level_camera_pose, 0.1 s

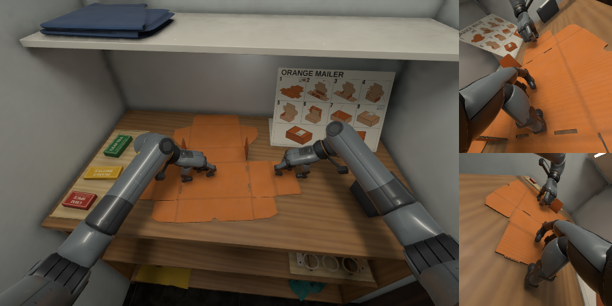R 210 590 464, -17 99 2, -98 -17 14, 31, tips 17 13 109, 27 78 109, 6 44 75, -13 40 67. L -107 592 457, 9 99 4, -94 10 -33, 30, tips 18 -15 108, 27 -78 109, 6 -44 75, -13 -40 67. Base. Head 0 46. Camera 597, 0 72 70, 100 0 0
R553647366483599502402483514031t500500500i500500500m500500500r500500500 L473648364509599504406510467030t500500500i500500500m500500500r500500500 B500500500 E500500

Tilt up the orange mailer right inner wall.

R552645366483599501402483513028t501503498i500499500m500500499 L473650364511599504406511467031t501501501i500501500
